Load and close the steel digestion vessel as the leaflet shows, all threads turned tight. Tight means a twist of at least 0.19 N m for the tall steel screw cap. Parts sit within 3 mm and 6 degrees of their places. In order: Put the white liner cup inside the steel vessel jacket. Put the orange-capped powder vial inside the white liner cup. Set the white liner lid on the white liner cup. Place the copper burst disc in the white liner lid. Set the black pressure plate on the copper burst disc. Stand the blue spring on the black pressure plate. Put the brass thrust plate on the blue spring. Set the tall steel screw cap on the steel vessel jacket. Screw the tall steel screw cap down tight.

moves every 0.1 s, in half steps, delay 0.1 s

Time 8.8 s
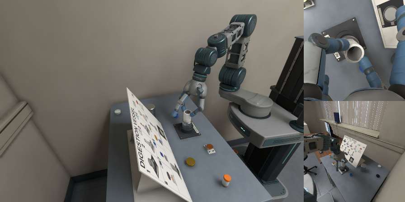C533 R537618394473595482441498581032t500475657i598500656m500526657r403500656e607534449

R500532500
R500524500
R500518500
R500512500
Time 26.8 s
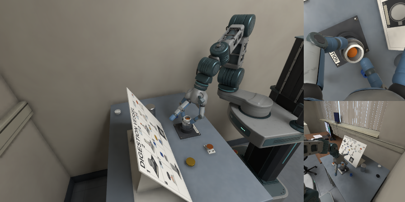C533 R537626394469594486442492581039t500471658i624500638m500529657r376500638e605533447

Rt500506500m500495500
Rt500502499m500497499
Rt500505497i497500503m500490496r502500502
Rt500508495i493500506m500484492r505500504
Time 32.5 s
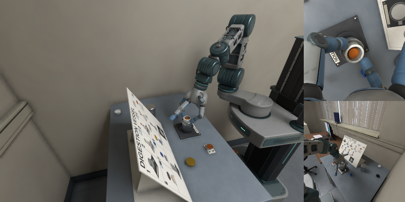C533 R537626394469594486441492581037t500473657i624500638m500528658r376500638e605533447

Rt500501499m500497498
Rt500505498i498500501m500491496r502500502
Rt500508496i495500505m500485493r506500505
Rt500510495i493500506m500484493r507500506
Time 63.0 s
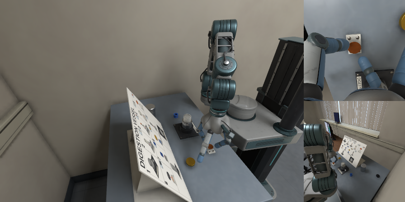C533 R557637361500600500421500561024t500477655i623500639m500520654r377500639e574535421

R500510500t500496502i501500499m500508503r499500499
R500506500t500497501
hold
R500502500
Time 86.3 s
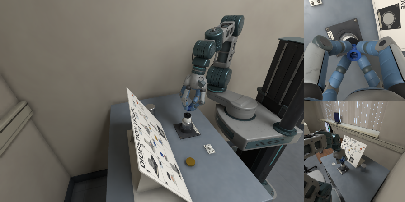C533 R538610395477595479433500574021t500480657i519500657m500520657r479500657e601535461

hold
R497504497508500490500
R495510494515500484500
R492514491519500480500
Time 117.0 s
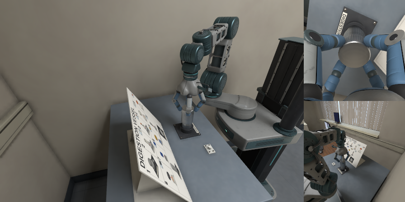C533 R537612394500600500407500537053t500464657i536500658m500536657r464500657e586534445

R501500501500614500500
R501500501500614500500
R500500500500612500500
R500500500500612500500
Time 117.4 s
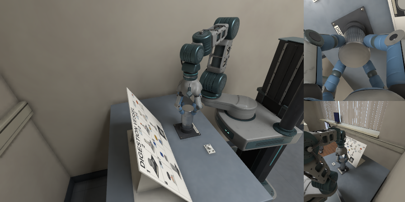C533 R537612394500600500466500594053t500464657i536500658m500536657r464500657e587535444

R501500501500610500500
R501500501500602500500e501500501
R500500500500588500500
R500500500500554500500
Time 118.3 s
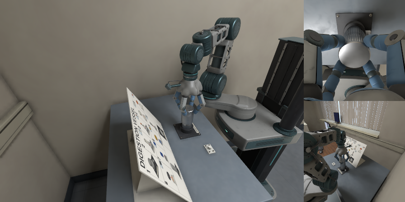C533 R537612394500600500556500583054t500464657i536500658m500537657r463500658e587535444

Rt500498500i502500500m500502500r498500500
R500500500500494500500t500496500i504500500m500504500r496500500
R500500500500464500500t500494500i507500500m500506500r495500500
R500500500500428500500m500506500r495500500
R500500500500404500500t500497500i504500500m500503500r497500500
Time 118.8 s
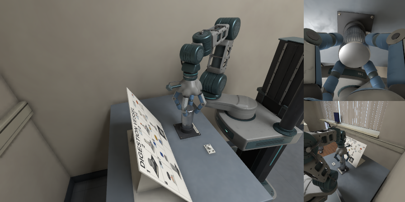C533 R537612394500600500532500595065t500458657i542500658m500542657r458500658e587535444

R500500500500394500500i501500500
R500500500500388500500
R500500500500388500500
R500500500500388500500
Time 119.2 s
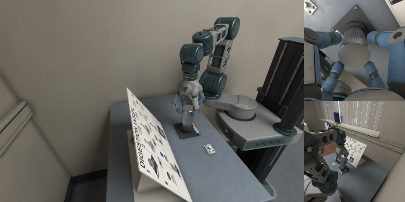C533 R537612394500600500462500593067t500457657i543500658m500543657r457500658e587535444

R500498500500388500500
R500498500500388500500
R500500500500388500500
R500502500500388500500
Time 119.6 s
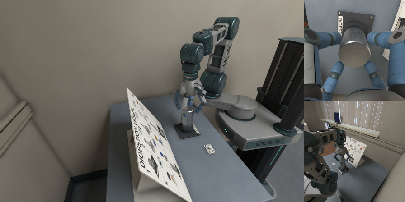C533 R537612394500600500406500535067t500457657i543500658m500543657r457500658e586534445

R500500500500388500500
R500500500500388500500
R500500500500388500500
R500500500500388500500
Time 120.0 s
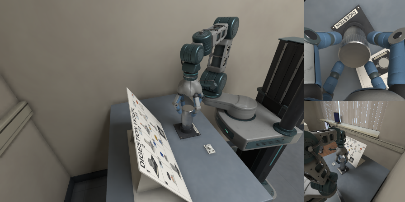C533 R537612394500600500411500454067t500457657i543500658m500543657r457500658e586534445

R500500500500386500500
R500500500500386500500
R500500500500388500500
R500500500501388501500
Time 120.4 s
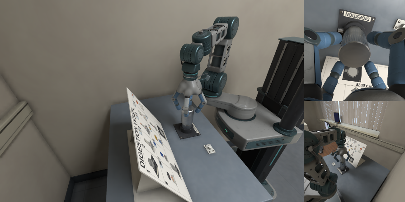C533 R537612394500600500485500401067t500457657i543500658m500543657r457500658e586534445

R500500500501388501500
R500500500500388500500
R500500500500388500500
R500500500500388500500
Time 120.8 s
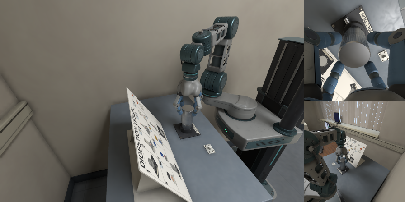C533 R537612394500600500555500416067t500457657i543500658m500543657r457500658e586534445

R500498500500388500500
R500498500500388500500
R500500500500390500500
R500500500500398500500
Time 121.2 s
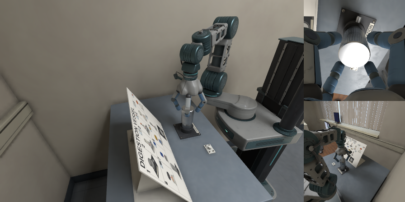C533 R537612394500600500599500484067t500457657i543500658m500543657r457500658e586534445

R500500500499412501500
R500500500499446501500
hold
hold
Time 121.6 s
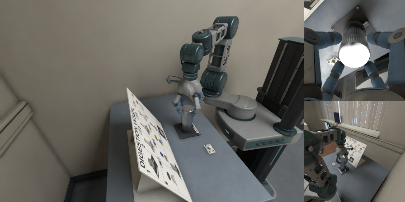C533 R537612394500600499593500536067t500457657i543500658m500543657r457500658e586534446

hold
Rt500505500i494500500m500495500r505500500
hold
Rt500505500i494500500m500495500r505500500
Rt500505500i494500500m500495500r505500500
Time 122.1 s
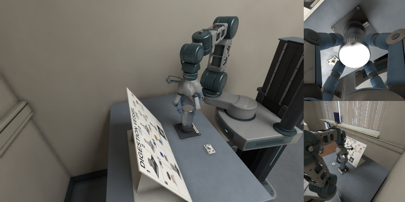C533 R537612394500600499594500535059t500461657i539500658m500539657r461500658e586534446

Rt500505500i494500500m500495500r505500500
Rt500501500i499500500m500499500r501500500
Rt500503499i494500498m500495498r506500498
Rt500506497i488500495m500489496r511500496
R500500500500506500500t500510497i484500494m500485495r515500495
R500500500500536500500t500509497
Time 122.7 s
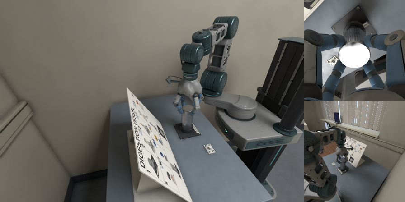C533 R537612394500600500594500534054t500464657i536500658m500537657r464500657e586534446

R500500500500570500500
R500500500500594500500
R500500500500608500500
R500500500500612500500
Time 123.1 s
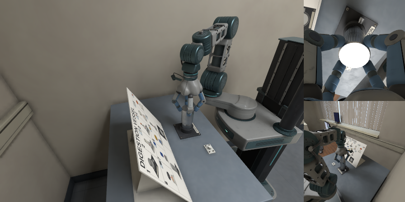C533 R537612394500600500598500481053t500464657i536500657m500536657r464500657e586534446

R500500500501612499500
R500500500501612499500e494496500
R500500500500614500500
R500500500500614500500
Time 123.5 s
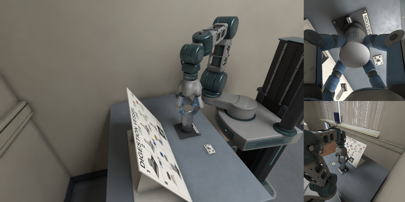C533 R537612394500600500552500415053t500464657i536500657m500536657r464500657e586534445

R500500500500612500500
R500500500500612500500
R499500501500612500500
R499500501499612499500
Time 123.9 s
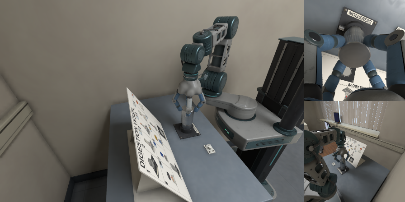C533 R537612394500600500462500407053t500464657i536500658m500536657r464500657e586534445

R500500500500612500500
R499500501500614500500
R499500501500614500500
R500500503500612500500
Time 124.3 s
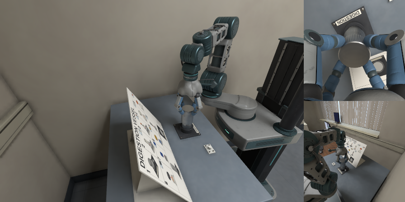C533 R537612394500600500410500457053t500464657i536500658m500536657r464500657e586534445

R500500500500612500500e497498503
R500500500500612500500
R500500503499612501500
R499500501499614499500
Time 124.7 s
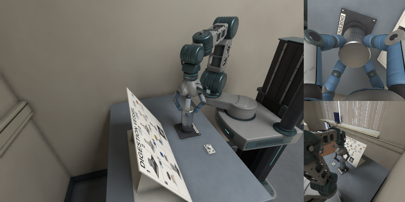C533 R537613394500600500407500537053t500464657i536500657m500536657r464500657e586534445

R501500501499614499500
R501500501500612500500
R501500501501612501500
R501500501500612500500
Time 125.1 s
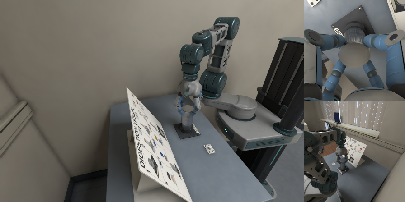C533 R537613394500600500475500597053t500464657i536500657m500536657r464500657e587535444

R501500501500612500500
R501500501500602500500
R500500500500588500500
R500500500500554500500e497498503
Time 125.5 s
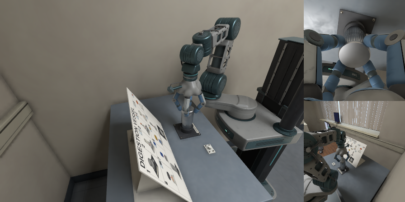C533 R537613394500600500541500591053t500464657i536500657m500536657r464500657e587535444

hold
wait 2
Rt500504499i492500498m500493498r507500498
Rt500499500i499500500m500499500r499500500
Rt500498500i502500500m500502500r498500500
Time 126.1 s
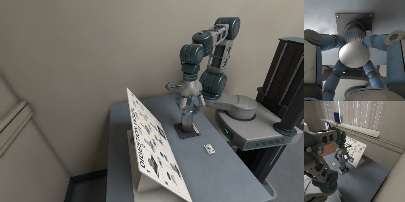C533 R537613394500600500555500583055t500463657i537500658m500537657r463500658e587535444

R501500501500496500500t500496500i504500500m500504500r496500500
R500500500500470500500t500495500i507500500m500506500r495500500
R500500500500440500500t500495500r495500500
R500500500500414500500i504500500m500503500r497500500
R500500500500398500500t500499500i501500500
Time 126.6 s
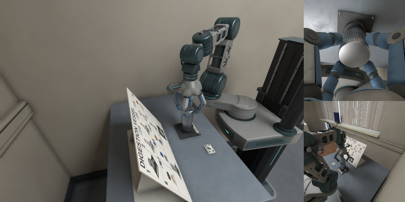C533 R537613394500600500528500596066t500458657i543500658m500542657r458500658e587535444

R500500500500390500500
R500500500500386500500
R500500500500386500500
R500500500500388500500
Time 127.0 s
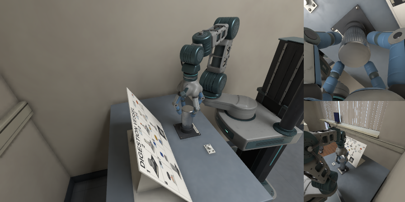C533 R537613394500600500458500591067t500457657i543500658m500543657r457500658e586534445

R500500500500388500500
R500498500500388500500
R500500500500388500500
R500500500500388500500
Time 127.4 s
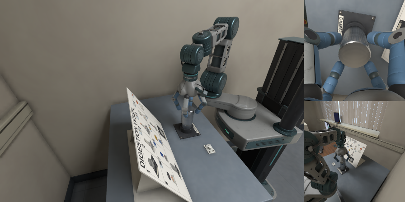C533 R537613394500600500405500530067t500457657i543500658m500543657r457500658e586534445

R499500501500388500500
R500500500500388500500
R500500500500388500500
R500500500500388500500
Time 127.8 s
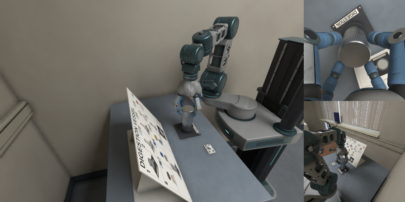C533 R537613394500600500414500450067t500457657i543500658m500543657r457500658e586534445

R500500500500388500500
R500500500500388500500
R500500500501388501500
R500500500501388501500
